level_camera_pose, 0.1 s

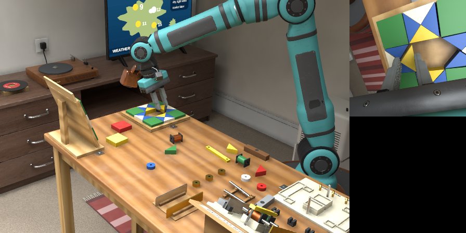R -30 657 1529, 32 95 -4, -74 23 -63, 25. Base. Camera 702, 1 42 91, 100 -3 0
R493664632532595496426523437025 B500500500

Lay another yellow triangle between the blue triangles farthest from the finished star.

R493666632532595496425523437015
